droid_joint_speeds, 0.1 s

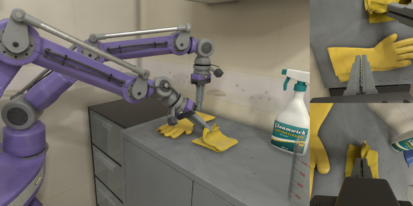R joints -32 32 110 -29 39 -15, 630 167 941, 73 16 -67, 62 -56 55, 3. L joints 11 43 75 2 82 126, 615 297 984, 0 0 -100, -69 -73 0, 2. Torso joints 276. Camera 485 -587 1278, -6 95 -30, 100 6 1

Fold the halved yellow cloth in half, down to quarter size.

[-0.02, 0.03, 0.13, -0.03, 0.01, 0.04, 1.00, 0.00, -0.01, 0.00, 0.00, 0.00, 0.00, 0.92, 0.000]
